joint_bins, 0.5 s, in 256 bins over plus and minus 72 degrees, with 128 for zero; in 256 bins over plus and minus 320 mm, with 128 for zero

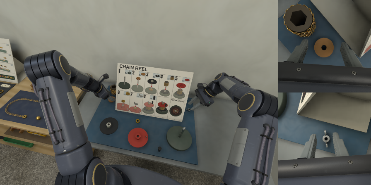R joints 1 64 -8 52 14 77 57, 598 -147 68, -21 45 -87, 91 42 0, 34. L joints 20 40 -15 91 37 36 78, 536 368 54, 38 -32 -87, -64 -77 1, 68. Torso joints 517. Base. Camera 49 24 728, 63 19 -75, 29 -96 0

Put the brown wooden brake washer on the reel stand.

128 128 128 128 128 128 128 78 132 133 131 128 131 124 122 158 128 128 128 128
